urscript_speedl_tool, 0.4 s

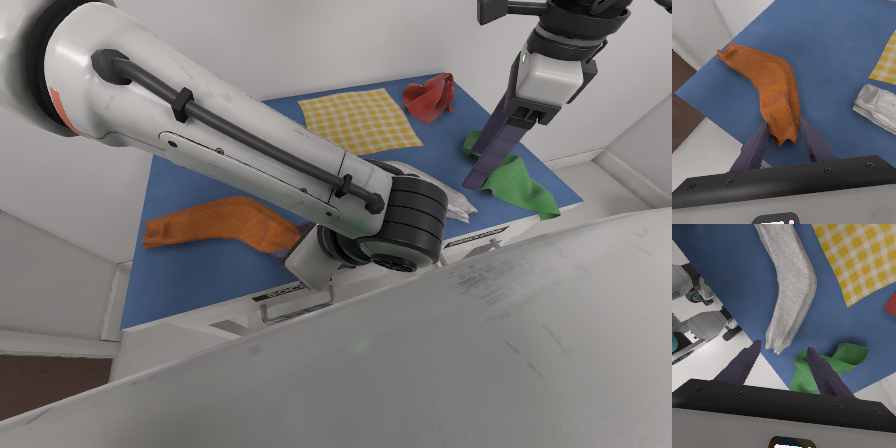R 241 276 294, 0 100 0, 44 0 90, 84. L -77 360 186, -50 79 34, 56 0 83, 56. Base. Head -19 58. Camera 1138, 0 85 53, 100 0 0

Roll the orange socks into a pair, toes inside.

speedl(in_tool([0.000, 0.000, 0.000, 0.00, 0.00, 0.00]), a=5) # right
rq_move(88) # right
speedl(in_tool([0.000, 0.000, 0.000, 0.00, 0.00, 0.00]), a=5) # left
rq_move(156) # left
set_base([0.000, 0.000, 0.000])
set_head([0.00, 0.00])
